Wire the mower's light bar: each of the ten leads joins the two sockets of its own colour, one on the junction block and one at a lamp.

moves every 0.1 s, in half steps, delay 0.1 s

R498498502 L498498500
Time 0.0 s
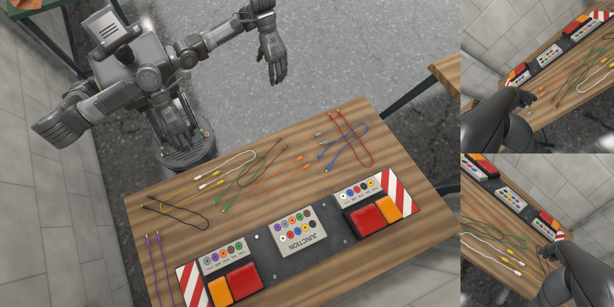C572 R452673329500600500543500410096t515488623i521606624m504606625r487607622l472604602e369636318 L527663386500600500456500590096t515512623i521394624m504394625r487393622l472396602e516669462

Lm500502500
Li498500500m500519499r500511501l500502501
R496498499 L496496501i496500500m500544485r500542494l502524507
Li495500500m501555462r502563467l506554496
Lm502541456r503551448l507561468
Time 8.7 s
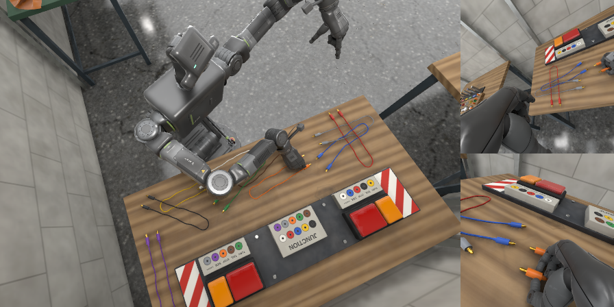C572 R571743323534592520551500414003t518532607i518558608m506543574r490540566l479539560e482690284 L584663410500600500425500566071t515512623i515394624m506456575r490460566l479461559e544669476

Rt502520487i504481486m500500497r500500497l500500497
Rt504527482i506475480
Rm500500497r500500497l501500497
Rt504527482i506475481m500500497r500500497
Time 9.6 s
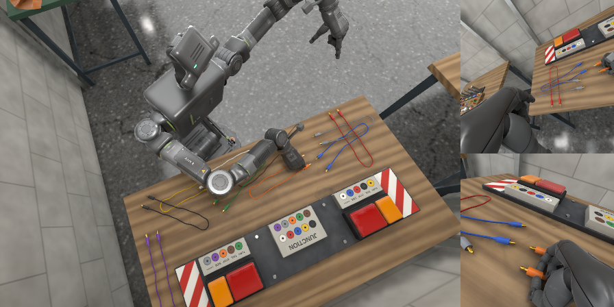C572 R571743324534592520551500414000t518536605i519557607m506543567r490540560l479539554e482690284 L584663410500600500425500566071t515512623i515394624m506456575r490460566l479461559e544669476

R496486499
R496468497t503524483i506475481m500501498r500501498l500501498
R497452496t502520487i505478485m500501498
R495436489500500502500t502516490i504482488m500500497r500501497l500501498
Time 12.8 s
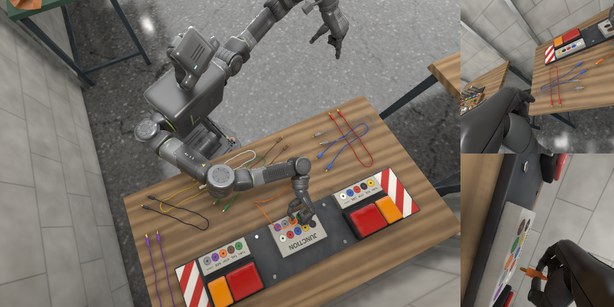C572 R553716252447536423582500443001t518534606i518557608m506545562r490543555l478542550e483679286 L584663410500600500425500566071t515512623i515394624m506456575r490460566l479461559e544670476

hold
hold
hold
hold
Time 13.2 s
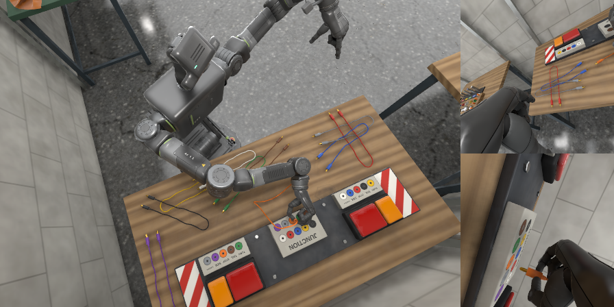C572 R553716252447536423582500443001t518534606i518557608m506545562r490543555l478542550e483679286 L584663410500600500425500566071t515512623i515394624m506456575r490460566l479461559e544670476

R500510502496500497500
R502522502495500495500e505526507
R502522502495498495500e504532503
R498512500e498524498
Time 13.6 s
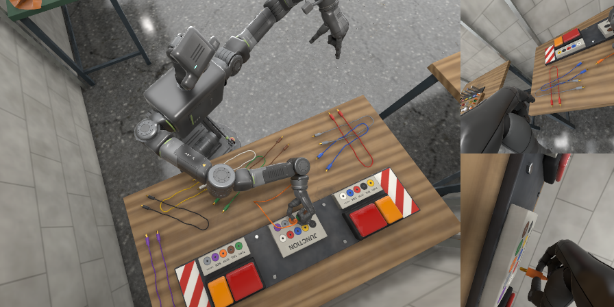C572 R553719252448535422582497443001t518534606i518557608m506545562r490543555l478542550e484683286 L584663410500600500425500566071t515512623i515394624m506456575r490460566l479461559e544669476

hold
hold
hold
hold
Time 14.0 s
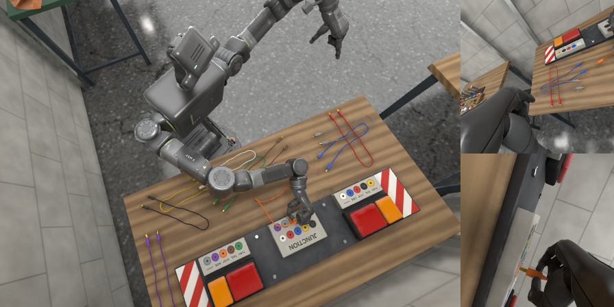C572 R553720252449535422583496444001t518534606i518557608m506545562r490543555l478542550e483684286 L584663410500600500425500566071t515512623i515394624m506456575r490460566l479461559e544669476

hold
R498502502
R498508502
R498510502
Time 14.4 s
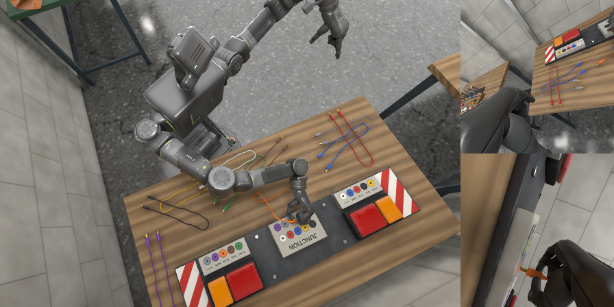C572 R553721252449535422583496444001t518534606i518557608m506545562r490543555l478542550e483685286 L584663410500600500425500566071t515512623i515394624m506456575r490460566l479461559e544669476

R496510499
hold
hold
Rt502515491i503484490m500500501r500500501l500500501
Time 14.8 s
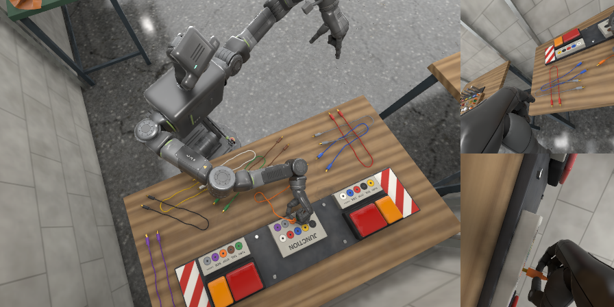C572 R553723252449535422583496444001t517535606i518557608m506545562r490543555l478542550e483686286 L584663410500600500425500566071t515512623i515394624m506456575r490460566l479461559e544669476

Rt502518489i504482487
Rt503521487i505480485
R496504499500500498500t503524484i505476482
R496510501497500492500t504527481i506475479
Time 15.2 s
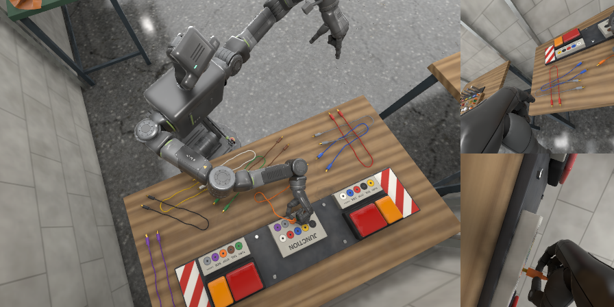C572 R553723252449535422583496444001t517535606i519557608m506545563r490543556l478542551e483686286 L584663410500600500425500566071t515512623i515394624m506456575r490460566l479461559e544669476

R496516499494500487500
R496518499494500487500
R496520499494500487500
R496522499494500487500
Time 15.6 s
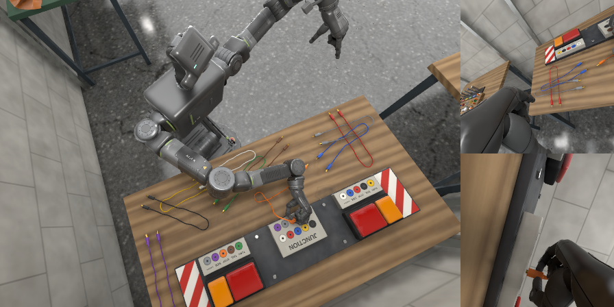C572 R553725252452536420582486444001t516535606i519557608m506545563r490543556l478542551e483688285 L584663410500600500425500566071t515512623i515394624m506456575r490460566l479461559e544669476

R496520499495500489500
hold
R496518499
R496518499504498501500
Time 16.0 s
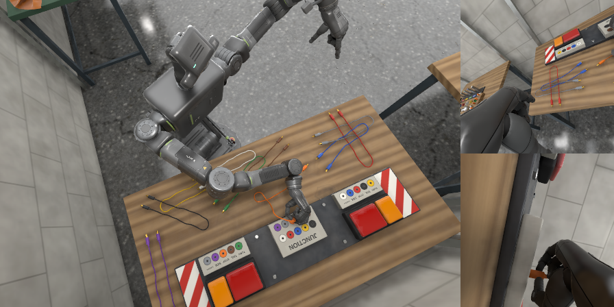C572 R553726252454537419581479445000t513536605i518558608m506545563r490543556l478542551e483689285 L584663410500600500425500566071t515512623i515394624m506456575r490460566l479461559e544669476

R496518499506498499500
R496518499506498499500
R496512499505500505500
R498504500506500515500
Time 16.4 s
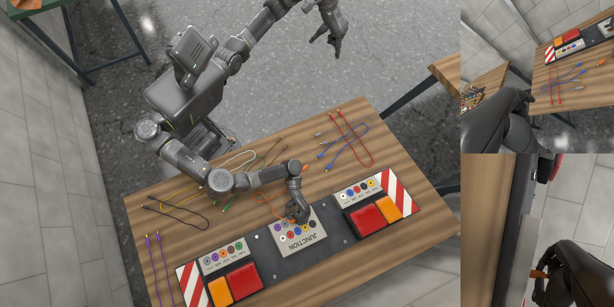C572 R553726252455539420581479445000t512537605i518558608m506545563r490543556l478542551e482688284 L584663410500600500425500566071t515512623i515394624m506456575r490460566l479461559e544669476

R500496500507500521500
R500490500507500525500
R500488500506500519500
R498488500503500510500
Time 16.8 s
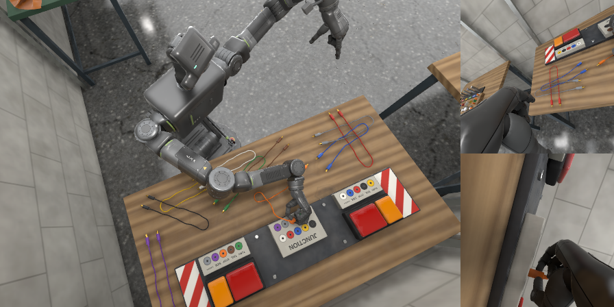C572 R553725252450537422582492444000t515536605i519557608m506545563r490543556l478542551e483687286 L584663410500600500425500566071t515512623i515394624m506456575r490460566l479461559e544669476

R498494502498500500500
R496502501495500493500
R496506501495500491500
R498506502499500494500t505524482i506475481
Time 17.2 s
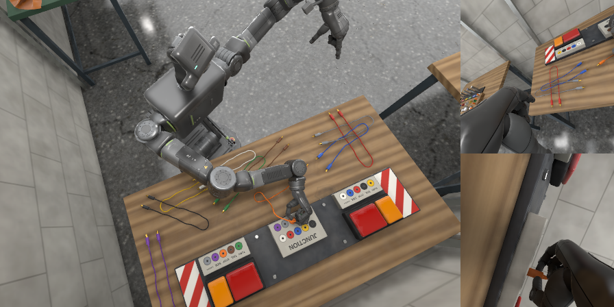C572 R553725252449535421582494444000t516536606i519557608m506545563r490543556l478542551e484687286 L584663410500600500425500566071t515512623i515394624m506456575r490460566l479461559e544669476

Rt504520486i505478485m500500499r500501499
Rt504522484i505477483
Rt505524482i506475481
Rt504520486i505479485
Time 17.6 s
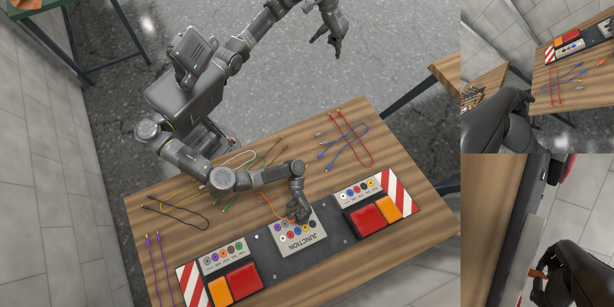C572 R553725252450536421582491444000t515536606i519557608m506545562r490544555l478542551e483687286 L584663410500600500425500566071t515512623i515394624m506456575r490460566l479461559e544669476

Rt501507496i501492496
Rt500499500i500500501
R496504499t501498500i500501500
Rt501498500i500501500
Rt501498500i500501499
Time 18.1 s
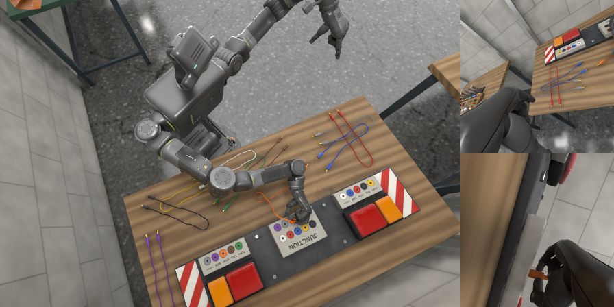C572 R553726252450536421582491444003t514534606i518559609m506545562r490544555l478542551e484687286 L584663410500600500425500566071t515512623i515394624m506456575r490460566l479461559e544669476

Rt501494501i500505499m500500502r500499501l500499501
Rt501490500i499510499m500499506r500499503
Rt502493500m500500507r500497506l501498505
Rt501497500i499504500m500500506r500499504l501499504
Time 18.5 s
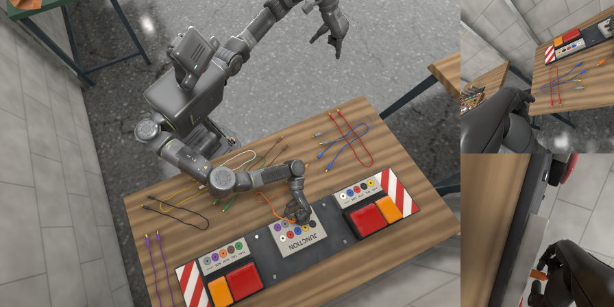C572 R553726252450536421582491444011t516528606i518564608m506544564r490543557l477541551e483687286 L584663410500600500425500566071t515512623i515394624m506456575r490460566l479461559e544669476

R498496502m500500506r500498506l501499506
R500486502t500501500i500499500m500499505r500499505
R501474506r500498503l501499503
R506460515r500500502
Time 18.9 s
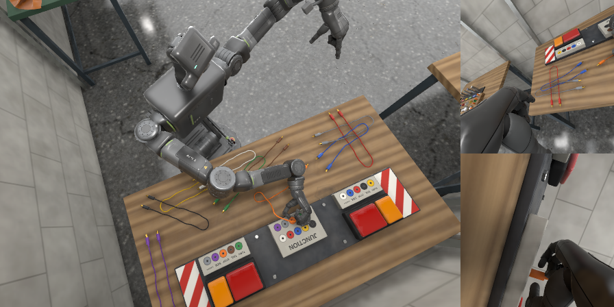C572 R553725252450536421582491444016t517525606i517569608m506544572r490540564l478539558e483687286 L584663410500600500425500566071t515512623i515394624m506456575r490460566l479461559e544669476

R513454526m500500501l500500501
R524452544
R533452555e531490553
R526446548509500495500
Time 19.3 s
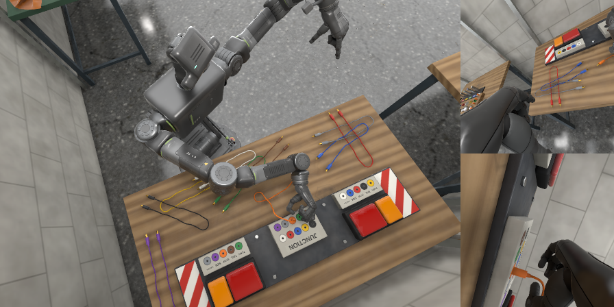C572 R556717257450536421582491444015t517526606i517568608m506543574r490540566l478539559e486683290 L584663410500600500425500566071t515512623i515394624m506456575r490460566l479461559e544669476

R512440528518500488500
R504444519526502483500
R503458523531502480500
R505468527531502478500
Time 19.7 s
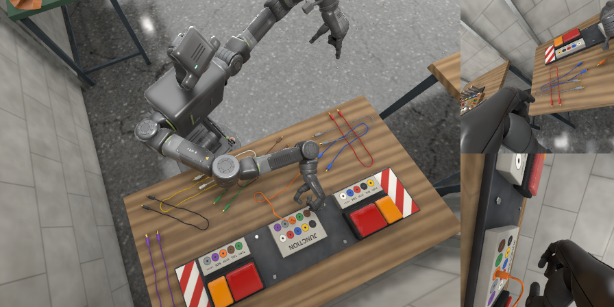C572 R561706266453551428581492442015t517526606i517568608m506543574r490540566l478539559e488676294 L584663410500600500425500566071t515512623i515394624m506456575r490460566l479461559e544669476

R506472529531502478500e492470497
R506478531531502480500e494472499
R506480531531502478500e494474497
R508486531531502478500e493480495
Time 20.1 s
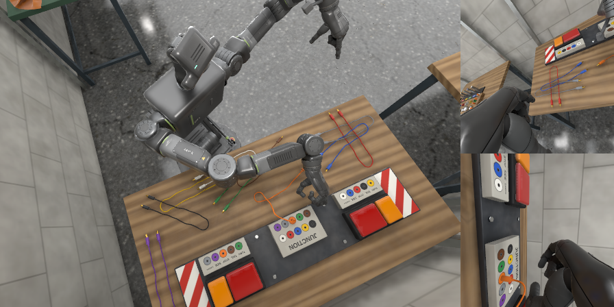C572 R563702272460569440580493440015t517526606i517568608m506543574r490540566l478539559e486671293 L584663410500600500425500566071t515512623i515394624m506456575r490460566l479461559e544669476

R508488531531502478500e493484493
R508494533531502478500e491488491
R508494533531502476500e488486486
R506498533531502476500
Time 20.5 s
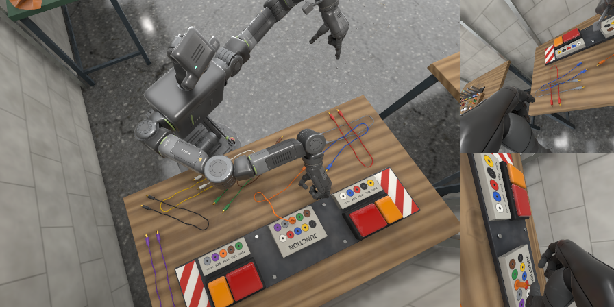C572 R566701280473588460577495437015t517526606i517568608m506543574r490540566l478539559e484667290 L584663410500600500425500566071t515512623i515394624m506456575r490460566l479461559e544669476

R505502535529502478500e486498482
R508504533529504478500e488498484
R509506536529504478500e488502484
R507512535531504476500e489516478
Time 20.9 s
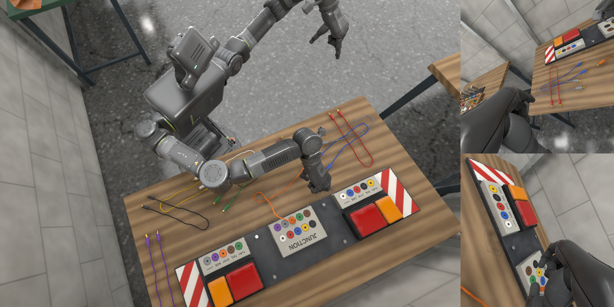C572 R568702287486597478576496435015t517526606i517568608m506543574r490540566l478539559e481666287 L584663410500600500425500566071t515512623i515394624m506456575r490460566l479461559e544669476

R507516537531502476500e485528474
R508520533529502476500e487536474
R507524535527504475500
R507532535529504476500
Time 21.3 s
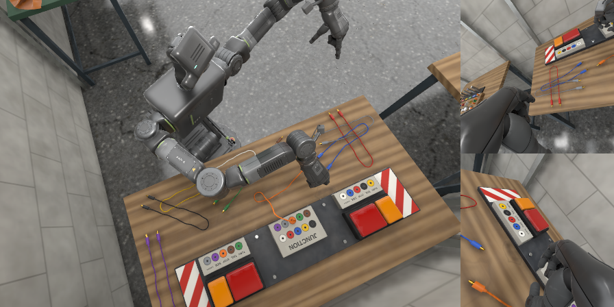C572 R571705296503600500574498433015t517526606i517568608m506543574r490540566l478539559e479671281 L584663410500600500425500566071t515512623i515394624m506456575r490460566l479461559e544669476

R507538537529504476500
R507550537530504474500
R507560537525504475500
R508578533518502484500
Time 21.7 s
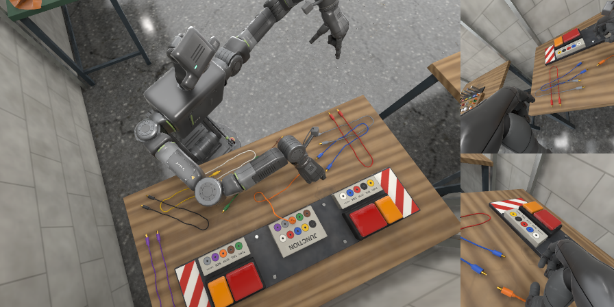C572 R574715305523595522571499430015t517526606i517568608m506543574r490540566l478539559e475685275 L584663410500600500425500566071t515512623i515394624m506456575r490460566l479461559e544670476

R506586527509500493500
R504584519503500496500
R501570510
R497540504
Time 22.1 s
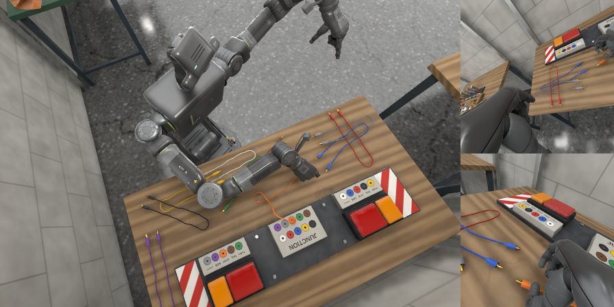C572 R576732311528592528571500429015t517526606i517568608m506543574r490540566l478539559e475695276 L584663410500600500425500566071t515512623i515394624m506456575r490460566l479461559e544670476

hold
hold
R498498500
hold
R498506500
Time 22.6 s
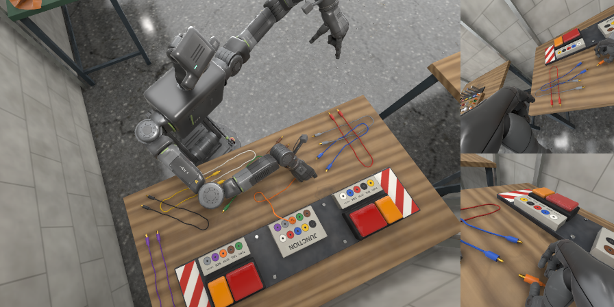C572 R576736311528592528571500429015t517526606i517568608m506543574r490540566l478539560e475696276 L584663410500600500425500566071t515512623i515394624m506456575r490460566l479461559e544670476

R496518501500498500500
R496528501500496500500
R496528501
R498522500
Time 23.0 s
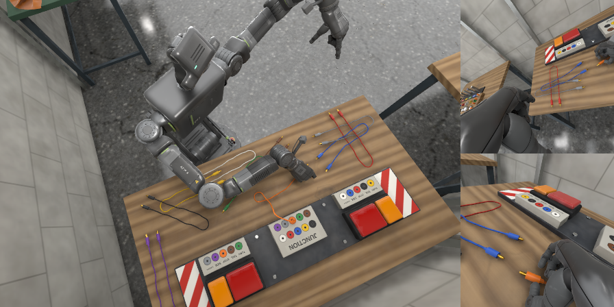C572 R576739311528592528572500430015t517526606i517568608m506543574r490540566l478539559e474698276 L584663410500600500425500566071t515512623i515394624m506456575r490460566l479461559e544670476

R498514500
R498506500
R498502500
hold
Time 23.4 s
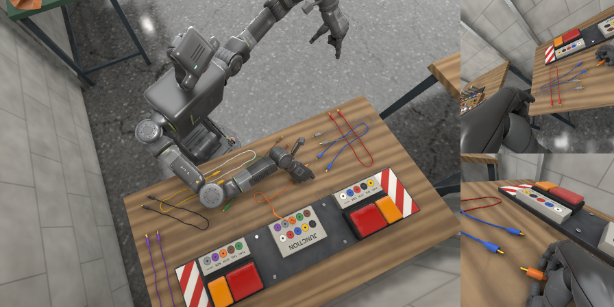C572 R576743311528592528572500431015t517526606i517568608m506543574r490540566l478539559e474700277 L584663410500600500425500566071t515512623i515394624m506456575r490460566l479461559e544669476

Rt500500501
hold
Rt500502501i500497500
Rt501505500i501495500
hold
Ri500495500
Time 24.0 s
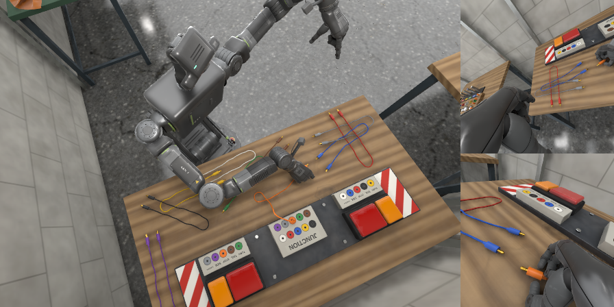C572 R576743311527592528572500431010t518529606i518564608m506543574r490540566l478539560e474700277 L584663410500600500425500566071t515512623i515394624m506456575r490460566l479461559e544670476

Ri500495500
hold
Rt499502500i500495500
Rt499503500i500495500
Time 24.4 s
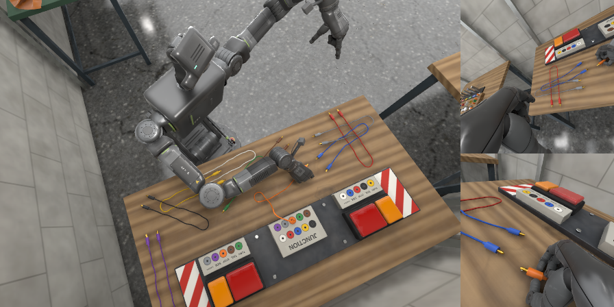C572 R576743311528592528572500431006t518531606i518560607m506543574r490540566l478539560e474700277 L584663410500600500425500566071t515512623i515394624m506456575r490460566l479461559e544669476

Rt499503500
Rt500504499i501496498
Rt502515492i503486491m500500497r500500498l501500498
Rt503524484i505478482r500500497
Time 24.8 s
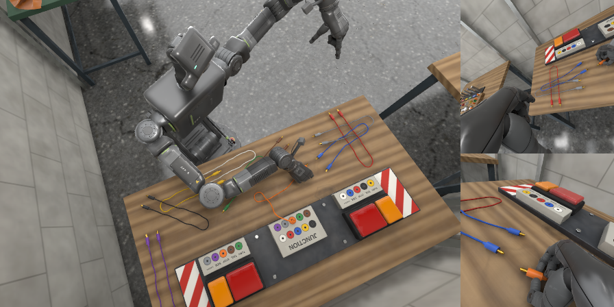C572 R576743311528592528572500431002t518534606i519557607m506543574r490540565l478539559e474700277 L584663410500600500425500566071t515512623i515394624m506456575r490460566l479461559e544669476

Rt504526482i506476481m500500497l501501497
Rt503524486i505478485m500500497r500500497
Rt502519490i504481489m500500497r500500497l501500498
Rt501515493i503485492m500500497r500500497l500500498
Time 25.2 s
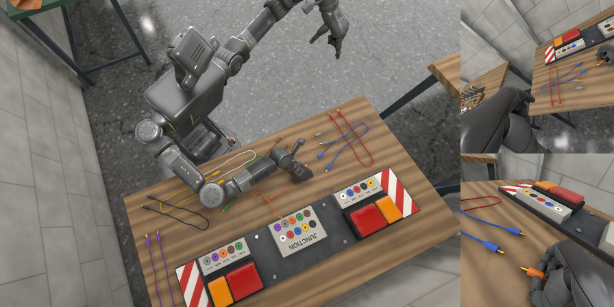C572 R576743311528592528572500431000t518535605i519557607m506544570r490540562l479540556e474700277 L584663410500600500425500566071t515512623i515394624m506456575r490460566l479461559e544669476

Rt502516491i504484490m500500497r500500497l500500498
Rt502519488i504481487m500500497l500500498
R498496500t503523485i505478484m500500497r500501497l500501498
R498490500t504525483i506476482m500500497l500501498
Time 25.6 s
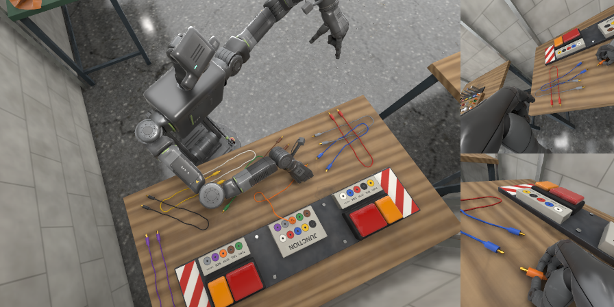C572 R576743311527592528572500431000t518535605i519557607m506544566r490540559l479540553e474700277 L584663410500600500425500566071t515512623i515394624m506456575r490460566l479461559e544669476

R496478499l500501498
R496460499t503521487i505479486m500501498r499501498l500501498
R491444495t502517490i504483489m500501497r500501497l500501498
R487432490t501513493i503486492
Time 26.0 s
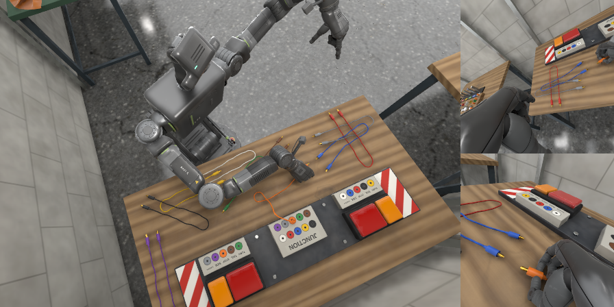C572 R575736311528592528572500431001t518535606i519557607m506544562r490542556l478542551e474696276 L584663410500600500425500566071t515512623i515394624m506456575r490460566l479461559e544669476

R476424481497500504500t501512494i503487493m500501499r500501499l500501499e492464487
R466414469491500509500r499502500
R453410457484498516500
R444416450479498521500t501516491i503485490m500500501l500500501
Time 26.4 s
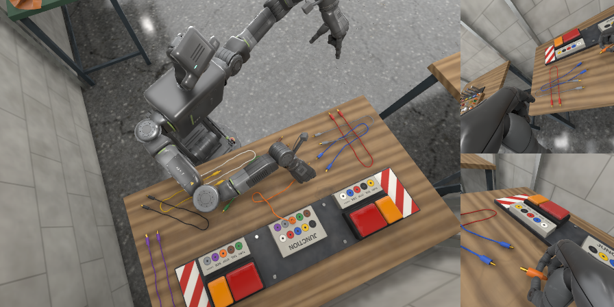C572 R569720305522595522572499431002t518534606i518557608m506545561r490543555l478543550e471686272 L584663410500600500425500566071t515512623i515394624m506456575r490460566l479461559e544669476

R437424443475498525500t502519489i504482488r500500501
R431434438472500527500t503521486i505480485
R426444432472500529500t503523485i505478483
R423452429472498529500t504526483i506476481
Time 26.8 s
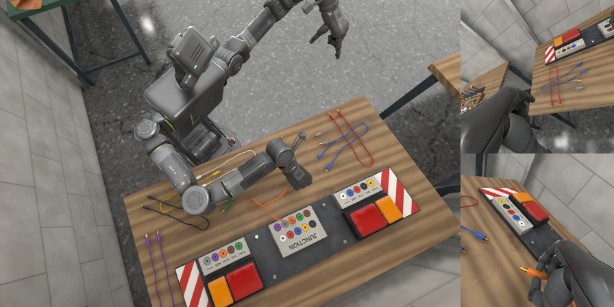C572 R555707291505600504573499431001t518535605i519557607m506545562r490543556l478542551e465673268 L584663410500600500425500566071t515512623i515394624m506456575r490460566l479461559e544670476

R421460427472498529500t503526482i506475480
R421466427470500528500
R419474427470500530500
R419480427470498528500
